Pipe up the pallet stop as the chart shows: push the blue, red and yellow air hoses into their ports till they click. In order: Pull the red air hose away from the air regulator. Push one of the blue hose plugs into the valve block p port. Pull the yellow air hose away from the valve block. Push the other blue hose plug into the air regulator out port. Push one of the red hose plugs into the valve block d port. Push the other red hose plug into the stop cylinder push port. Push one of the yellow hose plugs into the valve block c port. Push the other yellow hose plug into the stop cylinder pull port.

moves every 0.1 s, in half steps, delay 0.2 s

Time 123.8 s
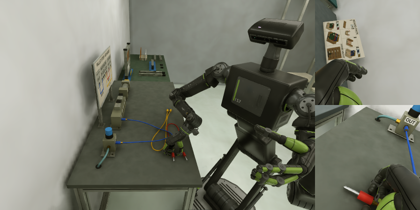C529 R530676424502595468400500493012t517528605i518566607m506543574r490541566l478539560e540635518 L564571330406488532534475591096t515512623i521394624m504394625r487393622l472396602e638643353

Ri500495500
Rt500503500i501495500
Ri501495500
Rt500498500i500499500
Rt501507496i502492495m500500499r500500499l501500499
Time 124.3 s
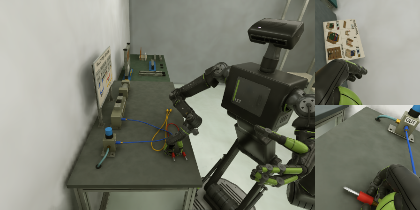C529 R530675424502595468400500493004t517532607i518560608m506543574r490541566l478539560e540635518 L564571330406488532534475591096t515512623i521394624m504394625r487393622l472396602e638643353

Rt502516491i503485489m500500497r500500497l501500497
Rt503522487i504480486
Rt502516491i503484490m500500497r500500497
Rt501513494i502486493m500500497r500500497l501501497
Rt501508497i502490496m500500497
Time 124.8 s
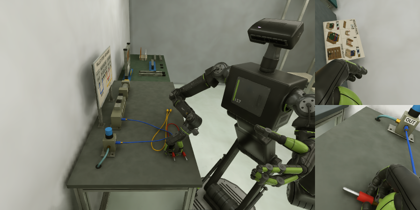C529 R530676424502595468400500493001t518535605i519558607m506544571r490541563l479539557e540635518 L564571330406488532534475591096t515512623i521394624m504394625r487393622l472396602e638643353

Rt500506498i501492497l500500499
R501502502t500502499i500497499m500500501r500500501l500499501
R501504502t500499499i499500499m500500502
R501506502t501497501i500503499l500500502
Rt500495500i499504499r500500501l500500501
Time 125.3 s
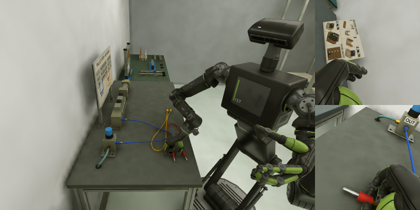C529 R530675424502595468400500493002t518534606i518558608m506543569r490540561l479539555e540635518 L564571330406488532534475591096t515512623i521394624m504394625r487393622l472396602e638643353

Rt500493500i499507500m500500502r500500502l500500502
Rt499492501i499507500m500500502
Rt499493502i499507501m500500502r500500502l500500502
Rt499494503i499506502m500500502r500500502
Rt499500501i500499500m500500502
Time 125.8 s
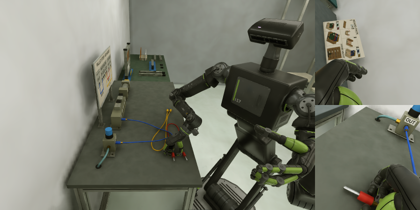C529 R530676424502595468400500493012t518528604i518565606m506543572r491540564l479539558e540635518 L564571330406488532534475591096t515512623i521394624m504394625r487393622l472396602e638643353

R504502502t500509498i502489496m500500499r499500499l500501499
R502500503t501518494i503481492m500500497r500500497l501501497
R501498502t502522491i504480489r500500497
Rt502516493i503487494m500500497r500500497
Rt501511496i502490496m500500497r500500497l500500498
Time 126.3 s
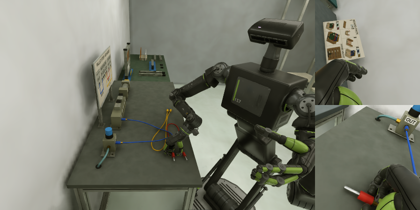C529 R530676424502595468400500493002t518534603i519559604m506543571r490540563l479540557e540635518 L564571330406488532534475591096t515512623i521394624m504394625r487393622l472396602e638643353

Rt500506498i501493498m500500497l500500498
R501498502t500503499i501494498m500500497r500500497l500500498
Rt501504498m500500497l500501498
Rt501508497i502490497m500500497r500501497l500501498
hold
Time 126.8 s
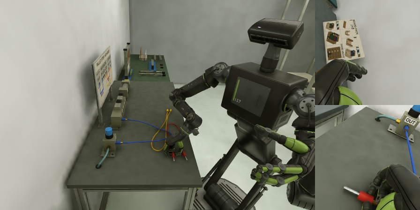C529 R530676424502595468400500493002t518535605i518559606m506543567r490540559l479540554e540635518 L564571330406488532534475591096t515512623i521394624m504394625r487393622l472396602e638643353

Rt501509496i502490496m500501498l500501498
Rt501512495i501488494r499501499
Rt502514493i502486492
R501496502t502517491i503484490m500501499r499502499
R501488502t502519489i504482488
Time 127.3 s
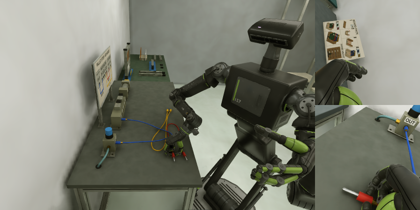C529 R530675424502595468400500493002t518534605i518558607m506544563r490542556l478542551e540635518 L564571330406488532534475591096t515512623i521394624m504394625r487393622l472396602e638643353

R502478503499504498500
R506470505501510494500t502515492i503486491m500500499r500501499l500501499
R512466509501518489500t501510495i502489494e491498482
R515466513502526483500t501509496i502491495e493500478
R521470517504530482500t501510495i502489494
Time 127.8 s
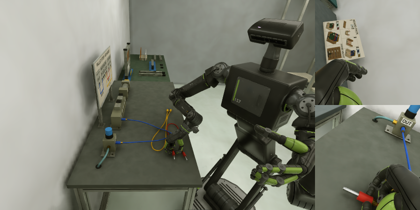C529 R531671425504595468400503499002t518535605i518558607m506545562r490543555l478542550e539634516 L564571330406488532534475591096t515512623i521394624m504394625r487393622l472396602e638643353

R523474520504530482500l501499501
R524478522502528483500t502513493i502487492m500500501
R522482518502524486500t502515492i503485491r500500501
R518486516501518489500t503517491i503483489e501504489
R515488516501512492500e495496496
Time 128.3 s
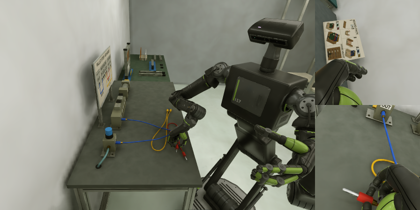C529 R537664430511594468405520525002t517535606i522558607m506545562r490544555l478542550e540637510 L564571330406488532534475591096t515512623i521394624m504394625r487393622l472396602e638643353

R510490513t503512494i500487492m500500499r500500499l500501499e492492499
R505496506502502499500t502509496i501491494e496496498
R501498502t502509496
Ri498491494l500500501
hold
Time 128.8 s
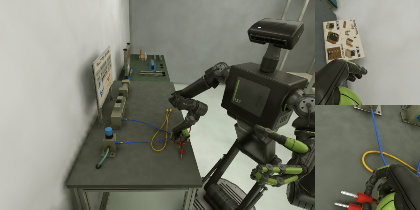C529 R539662433514594468408524532002t517534606i521558607m506545562r490543555l478543550e539636510 L564571330406488532534475591096t515512623i521394624m504394625r487393622l472396602e638643353

hold
hold
R501486502e482480499
R498472507e467460500
R487462523500502500500t502511495i501489494m500500501l501499500e465450520
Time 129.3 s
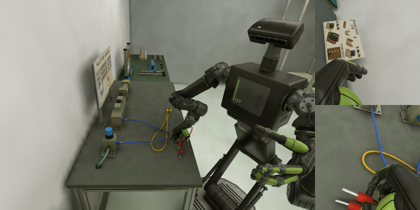C529 R539662432514594468408524532002t518534606i520558607m506545562r490543555l478543551e538635510 L564571330406488532534475591096t515512623i521394624m504394625r487393622l472396602e638643353

R473458544498504501500t502509495i500490494e467438546
R458464566497510500500e475424578
R447476582497518500500e495428595
R442486588497524502500
R438492589495530504500
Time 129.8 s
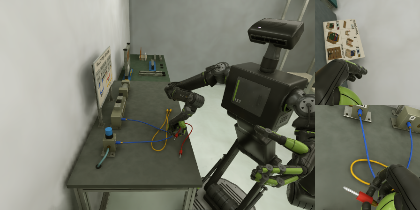C529 R532653443511594466410524537002t518534606i518558607m506545563r490543555l478542551e531618525 L564571330406488532534475591096t515512623i521394624m504394625r487393622l472396602e638643353

R434496584495532504500
R433498583496532505500
R431498581496532505500
R431496581498532507500
R433496580498532507500
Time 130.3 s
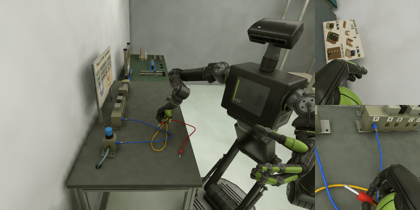C529 R513652466498592461423524559002t519534606i518558607m506545563r490543555l478542551e540604547 L564571330406488532534475591096t515512623i521394624m504394625r487393622l472396602e638643353

R434498582498532507500t500511495i502490494
R434496582498532507500t500509496i502491495
R436496583498532507500t500511496i502490494
R440496585499532506500t501510496
R442498585499532506500t501509496
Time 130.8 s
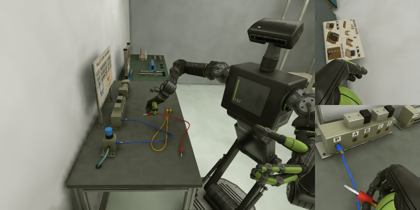C529 R493652487482591462443522579002t519534606i518558607m506545563r490543555l478542551e547593556 L564571330406488532534475591096t515512623i521394624m504394625r487393622l472396602e638643353

R442500585498532507500
R445504586499532508500t501511495
R454508591501532507500t500510495
R468516593501530507500t501512494i503489493
R479522597502528506500t501514493i503487492
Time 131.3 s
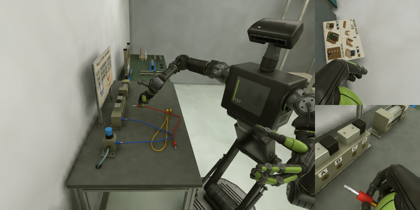C529 R476653511466589468468521592002t519534606i518558607m506545563r490543555l478542551e550588559 L563571330406488532534475591096t515512623i521394624m504394625r487393622l472396602e638643353

R487528594502526506500t501516491i502484489
R494530583501520504500t502518490i499483488
R498528570501510504500t502516492i502484490
R496520546501504502500t502518490i503483488
R492514526t503520489i504481486
